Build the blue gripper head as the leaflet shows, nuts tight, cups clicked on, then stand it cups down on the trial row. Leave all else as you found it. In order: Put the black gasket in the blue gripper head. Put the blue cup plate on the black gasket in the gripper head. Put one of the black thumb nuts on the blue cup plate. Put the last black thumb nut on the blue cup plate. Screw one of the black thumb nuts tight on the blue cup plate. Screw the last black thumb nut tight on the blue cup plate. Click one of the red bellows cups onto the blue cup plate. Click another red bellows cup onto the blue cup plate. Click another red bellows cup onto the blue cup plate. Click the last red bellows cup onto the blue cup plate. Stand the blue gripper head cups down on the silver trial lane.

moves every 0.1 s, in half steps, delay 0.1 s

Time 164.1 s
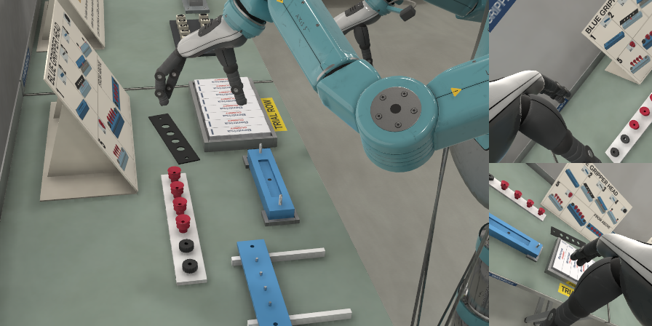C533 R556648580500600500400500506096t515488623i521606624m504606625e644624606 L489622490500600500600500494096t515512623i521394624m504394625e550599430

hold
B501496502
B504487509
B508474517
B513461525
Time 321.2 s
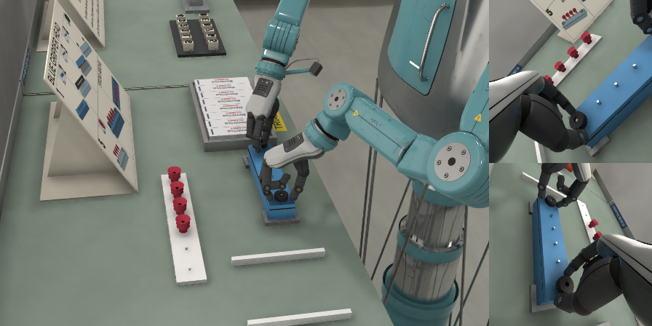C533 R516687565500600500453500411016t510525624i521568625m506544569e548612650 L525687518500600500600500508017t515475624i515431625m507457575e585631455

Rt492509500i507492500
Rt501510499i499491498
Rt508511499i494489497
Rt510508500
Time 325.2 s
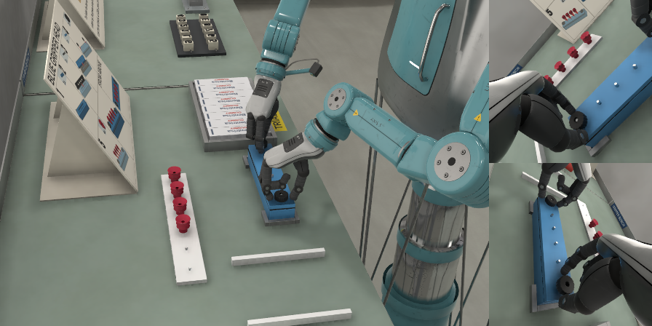C533 R516687565500600500453500411012t503528624i527566625m506544569e548612650 L525687518500600500600500508017t515475624i515431625m507457575e585631455

Rt503510499i498490498
Rt509511499i494489497
Rt510508499
Ri495493498
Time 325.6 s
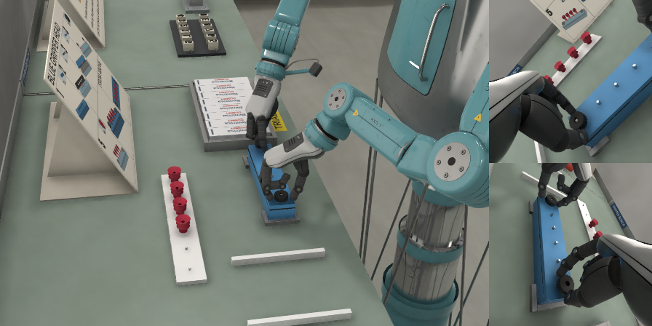C533 R516687565500600500453500411001t501535624i529558624m506544569e548612650 L525687518500600500600500508017t515475624i515431625m507457575e585631455

Rt510506499i495494498
Rt510506499i494494498
Rt511507498i493494497
Rt512508497i493494497
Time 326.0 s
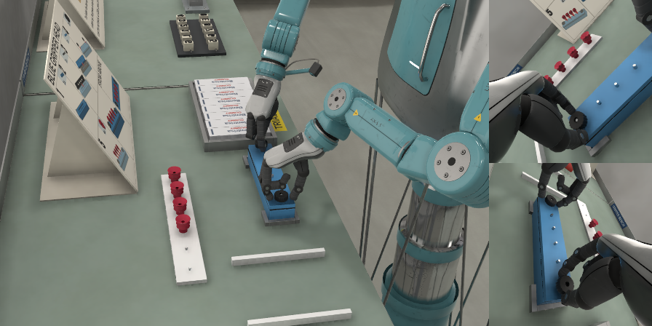C533 R516687565500600500454500411006t504531624i525561625m506544569e548612650 L525687518500600500600500508017t515475624i515431625m507457575e585631455

R500500500t512509497i494493497
Rt511510497i495491497
Rt509511497
Rt505501500i497501500
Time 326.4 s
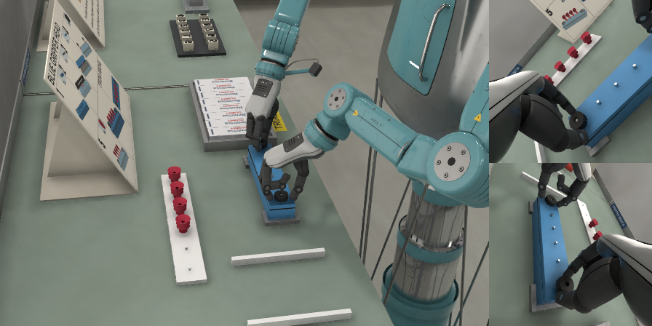C533 R516687565500600500454500411011t513528624i517564625m506544569e548612650 L525687518500600500600500508017t515475624i515431625m507457575e585631455

Rt503498499i498504500
Rt502496499i499505500
Rt499497500i502504500
Rt491500500i508501500
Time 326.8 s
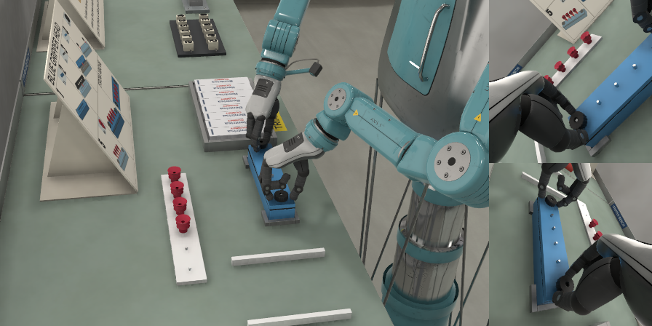C533 R516687565500600500454500411016t517525624i515568625m506544569e548612650 L525687518500600500600500508017t515475624i515431625m507457575e585631455

Rt485504500i514496500
Rt484508500i515493500
Rt491509500i509492500
Rt500510500i501491499
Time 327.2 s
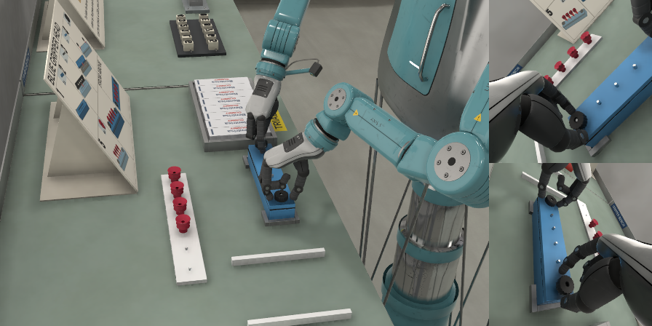C533 R516687565500600500453500411010t501529624i530564625m506544569e548612650 L525687518500600500600500508017t515475624i515431625m507457575e585631455

Rt507511499i495489497
Rt509511499i494489497
Rt509507499i495493498
Rt510506499i495494498
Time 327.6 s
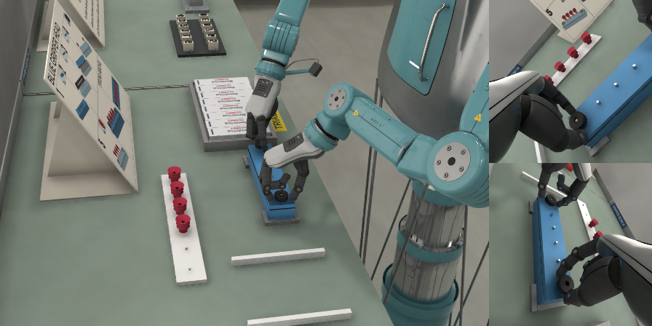C533 R516687565500600500453500411001t501534624i529558625m506544569e548612650 L525687518500600500600500508017t515475624i515431625m507457575e585631455

Rt511506498i494494497
Rt511507498i493494497
Rt512508498i493494497
Rt512509497i493493497
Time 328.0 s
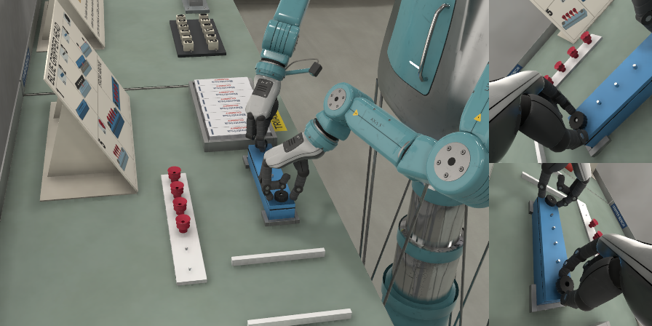C533 R516687565500600500454500411007t506530624i524561625m506544569e548612650 L525687518500600500600500508017t515475624i515431625m507457575e585631455

Rt511510497i494492497
Rt510511497
Rt508512497
Rt504499499i498502500
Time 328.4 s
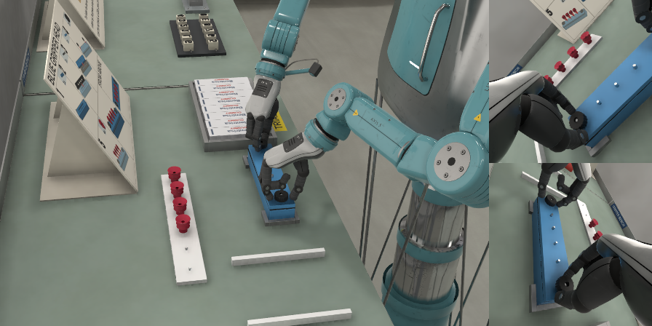C533 R516687565500600500454500411011t514528625i516564625m506544569e548612650 L525687518500600500600500508017t515475624i515431625m507457575e585631455

Rt502496499i498505500
Rt500496500i499505500
Rt494498500i505503500
Rt487502500i512498500
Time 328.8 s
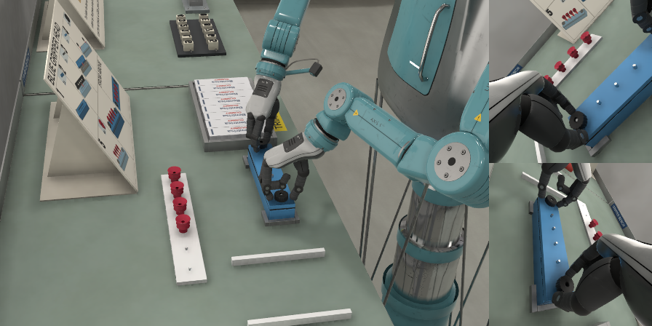C533 R516687565500600500454500411017t516524624i515568625m506544569e548612650 L525687518500600500600500508017t515475624i515431625m507457575e585631455

Rt484507500i516494500
Rt488509500i512492500
Rt496510500i504492499
Rt504511499i496490498
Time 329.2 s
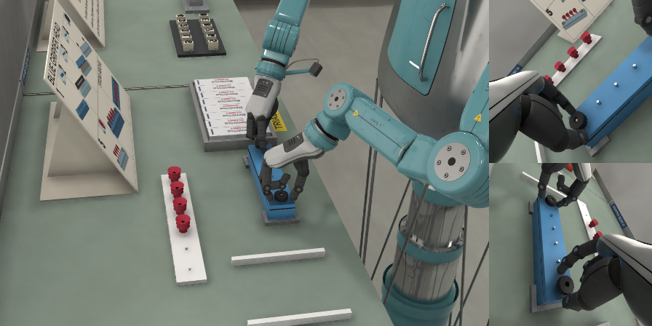C533 R516687565500600500453500411008t500531624i531563625m506544569e548612650 L525687518500600500600500508017t515475624i515431625m507457575e585631455

Rt508511499i493489497
Rt510507499i495493498
hold
Rt510506499i495494498
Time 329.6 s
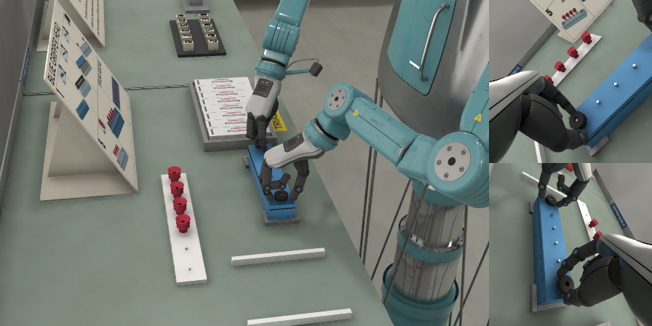C533 R516687565500600500454500411003t501534624i528559625m506544569e548612650 L525687518500600500600500508017t515475624i515431625m507457575e585631455

Rt511507498i494494497
Rt511508498i493494497
Rt512508497i493493496
Rt512510497i494492497
